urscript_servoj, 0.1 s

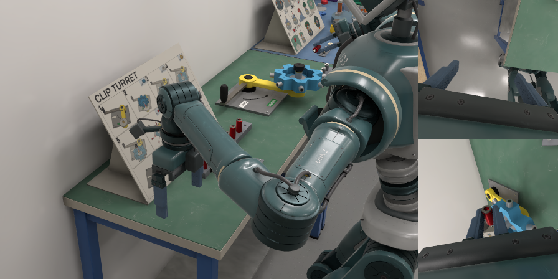R joints 70 106 -91 86 -13 43 10, 409 -577 161, 80 37 -47, -49 -5 -87, 18. L joints 111 98 -99 125 -85 101 -152, 301 418 181, 1 0 -100, 0 -100 0, 110. Torso joints 414. Base. Camera -195 1113 798, 46 -74 -50, -85 -53 1
servoj([1.2232, 1.8509, -1.5967, 1.5002, -0.2295, 0.7476, 0.1734]) # right
rq_move(214) # right
servoj([1.9451, 1.7044, -1.7326, 2.1826, -1.4917, 1.7617, -2.6509]) # left
rq_move(0) # left
set_torso([0.414])
set_base([0.000, 0.000, 0.0000])

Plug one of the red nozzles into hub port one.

servoj([1.2300, 1.8231, -1.6245, 1.4622, -0.2035, 0.7538, 0.1390]) # right
rq_move(255) # right
servoj([1.9450, 1.7029, -1.7327, 2.1822, -1.4916, 1.7617, -2.6500]) # left
set_base([0.000, 0.000, 0.0001])
